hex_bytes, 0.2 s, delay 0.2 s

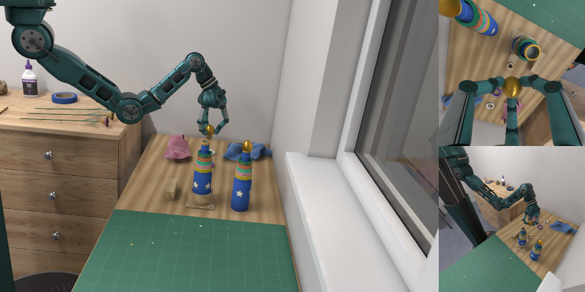R 11 501 1298, 0 100 0, -99 0 14, 30, tips 0 -24 151, 20 12 151, -19 11 151. Base. Camera 759, 4 40 92, 100 -9 0

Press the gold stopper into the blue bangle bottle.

9487F87E080F7F289DE59800800800800800800800800800800800800
